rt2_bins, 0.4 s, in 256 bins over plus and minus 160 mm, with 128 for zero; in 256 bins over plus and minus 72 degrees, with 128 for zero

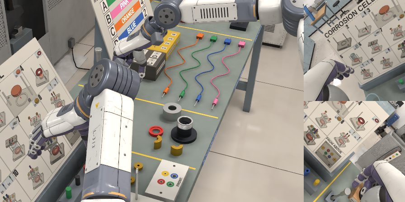R 585 -514 238, -1 0 -100, 99 10 -1, 25, tips 15 18 125, 15 73 125, 6 43 75, -10 40 66, -22 39 59. L 598 -113 300, 0 0 -100, -100 0 0, 96, tips 15 12 123, 21 -106 124, 4 -106 125, -13 -107 122, -28 -104 102. Base. Camera 269 607 977, 18 -80 -57, -97 -24 3

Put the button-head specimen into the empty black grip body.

0 158 115 86 128 128 132 220 128 133 128 127 130 128 128 128 128 128 128 128 128 128 128 128 128 128 128 128 128 0 128 128 128 128 128 128 128 128 128 128 128 128 128 128 128 128 128 128
